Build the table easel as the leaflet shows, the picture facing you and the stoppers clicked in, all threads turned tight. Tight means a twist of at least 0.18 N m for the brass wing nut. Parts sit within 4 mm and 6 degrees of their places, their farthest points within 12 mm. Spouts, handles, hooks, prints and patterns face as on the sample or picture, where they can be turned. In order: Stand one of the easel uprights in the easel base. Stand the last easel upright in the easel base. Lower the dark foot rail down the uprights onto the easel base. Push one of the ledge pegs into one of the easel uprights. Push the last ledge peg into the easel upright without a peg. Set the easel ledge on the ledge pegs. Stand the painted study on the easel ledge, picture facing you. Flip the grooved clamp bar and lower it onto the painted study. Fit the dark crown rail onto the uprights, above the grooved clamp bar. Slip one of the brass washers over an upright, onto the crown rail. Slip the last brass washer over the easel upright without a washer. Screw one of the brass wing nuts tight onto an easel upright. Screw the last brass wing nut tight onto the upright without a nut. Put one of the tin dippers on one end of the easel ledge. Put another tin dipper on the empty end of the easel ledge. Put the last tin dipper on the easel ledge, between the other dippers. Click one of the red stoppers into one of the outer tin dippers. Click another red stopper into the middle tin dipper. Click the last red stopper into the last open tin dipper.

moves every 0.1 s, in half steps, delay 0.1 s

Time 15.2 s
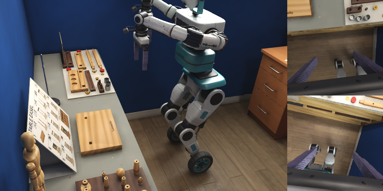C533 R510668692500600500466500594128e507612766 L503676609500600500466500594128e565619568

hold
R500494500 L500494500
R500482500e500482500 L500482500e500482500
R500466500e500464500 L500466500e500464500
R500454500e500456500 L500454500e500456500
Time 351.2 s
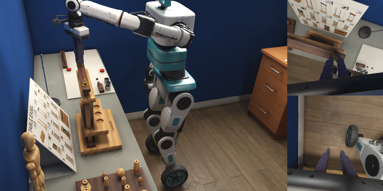C533 R523818730500600500528500404036e554683747 L432642542499600499440500580013e505596540

L500498503501562498500
L500498503500534500500
hold
hold
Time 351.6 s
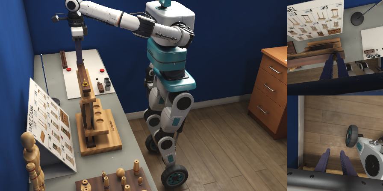C533 R523818730500600500528500404036e554683747 L432642543500600500475500597013e504597540

L502498501500500500530
hold
hold
hold
L500500500
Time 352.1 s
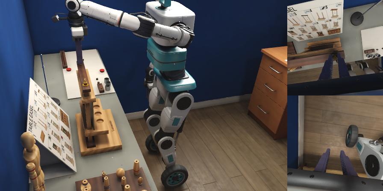C533 R523818730500600500528500404036e554683747 L432642543499600500475500597027e505597540

hold
L500502500500496497500
L500502500498476499500
L500500500500450500500
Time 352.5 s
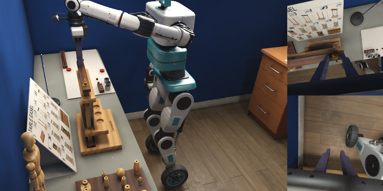C533 R523818730500600500528500404036e554683747 L432642543500600500474500596043e504597540

L501498498502424501500
L500500500500406500500
L500500500500400500500e502490504
L500500500500398500500
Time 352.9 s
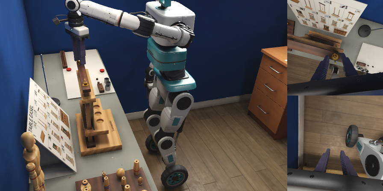C533 R523818730500600500528500404036e554683747 L432642543500600500428500569043e504596540

L500500500499398502500
L500500500500398500500
L500500500500398500500
L500500500500398500500
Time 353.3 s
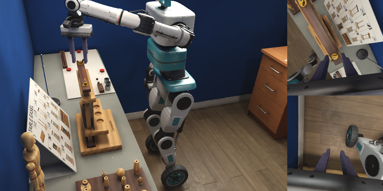C533 R523818730500600500528500404036e554683747 L432642543500600500400500498043e504595541

L500500500500398503500
L500500500499396502500e506488502
L500500500500396500500
L499498502502398501500
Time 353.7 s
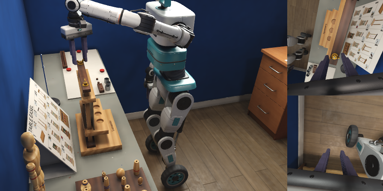C533 R523818730500600500528500404036e554683747 L432642542500600499431499428043e505593541

L500500500500398500500
L501500498500398500500
L500500500500398500500
L500500500499398502500
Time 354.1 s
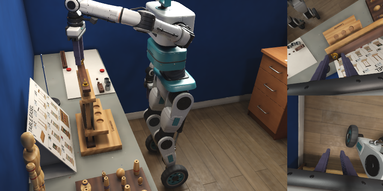C533 R523818730500600500528500404036e554683747 L432642543500600500502500400043e505592542

L499500502499398502500e504488505
L500500500500396500500
L500500500500396500500
L500500500500398500500
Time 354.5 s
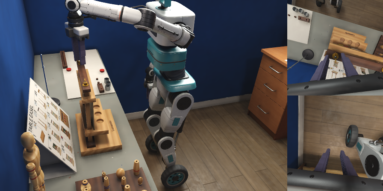C533 R523818730500600500528500404036e554683747 L432642543500600499573499431043e506590543

L500500500500398500500
L500500500499398502500
L500500500499398502500e504486505
L500500500500398500500
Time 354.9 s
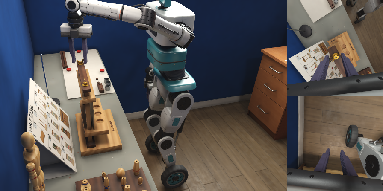C533 R523818730500600500528500404036e554683747 L432642543500600499600500503043e506589544

L499498502502398501500
L500500500502400501500
L501500498500416500500
L500500500500438500500
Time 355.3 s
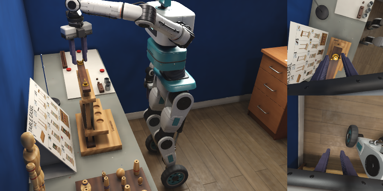C533 R523818730500600500528500404036e554683747 L432642543500600500569500572043e507587545

L500500500500466500500
hold
hold
L500500500500502500460
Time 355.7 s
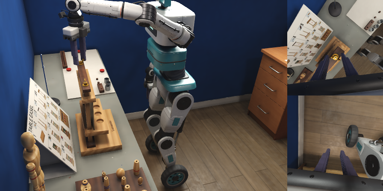C533 R523818730500600500528500404036e554683747 L432642543500600500545500589043e507586545

L500500500500500500460
L500500500500500500460
L500500500500500500465
hold
hold
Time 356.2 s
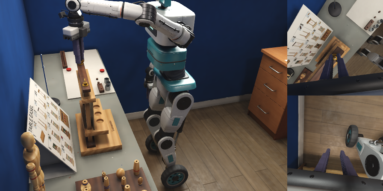C533 R523818730500600500528500404036e554683747 L432642543500600500545500589013e507586545

L500500500500504500500
L500500500500524500500
L500500500500550500500
L500500500500574500500
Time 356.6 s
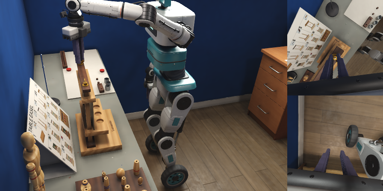C533 R523818730500600500528500404036e554683747 L432642543500600500557500582013e507586545

L500500500500592500500e497504498
L500500500500602500500
L501500498500604500500
L501500498500602500500
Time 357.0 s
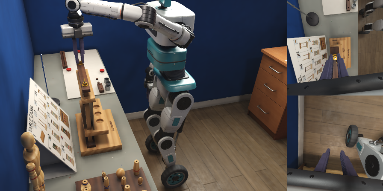C533 R523818730500600500528500404036e554683747 L432642543500600499597500525013e506588544

L500500500500602500500
L500500500500602500500
L500500500501602498500
L500500500500604500500
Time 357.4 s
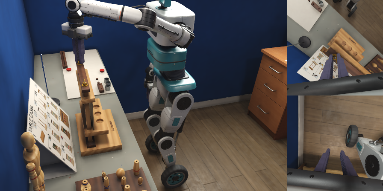C533 R523818730500600500528500404036e554683747 L432642543500600500587500450013e506590543

L500500500500604500500e498502499
L500500500500602500500
L499500502500602500500
L499500502500604500500
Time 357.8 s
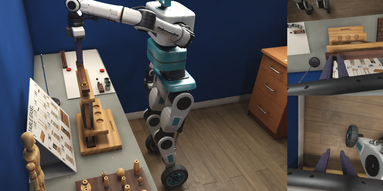C533 R523818730500600500528500404036e554683747 L432642543500600500526500403013e506591542

L499500502500604500500
L499500502500602500500
L499500502500602500500
L499500504498604499500
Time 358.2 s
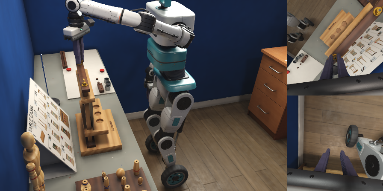C533 R523818730500600500528500404036e554683747 L432642542499600500450500414013e505593541

L499500504498604499500e495498504
L499500504501604498500
L499500504501602498500
L499498504501602498500
